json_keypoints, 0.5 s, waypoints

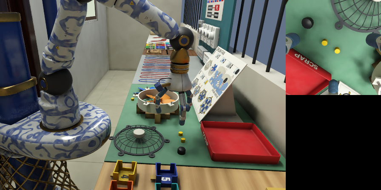R 481 100 918, 0 0 -100, -50 87 0, 106, tips 0 -63 147, 53 31 147, -52 30 147. Base. Camera 612 -569 1256, -33 87 -38, 93 36 1
{"arm": {"points": [480.9, 100.1, 1038.4, 512.7, 45.5, 918.4, 449.4, 154.8, 918.4], "thumb": [0.0, -62.7, 146.5], "index": [53.1, 30.7, 146.8], "middle": [-51.5, 29.5, 146.8]}, "base": [0.0, 0.0, 0.000]}

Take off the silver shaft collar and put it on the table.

{"arm": {"points": [439.2, 164.5, 1061.9, 463.5, 122.2, 941.8, 414.0, 207.4, 942.1], "thumb": [0.0, -48.5, 146.5], "index": [40.8, 23.4, 146.8], "middle": [-38.1, 21.7, 146.8]}, "base": [0.1, 0.0, 0.000]}
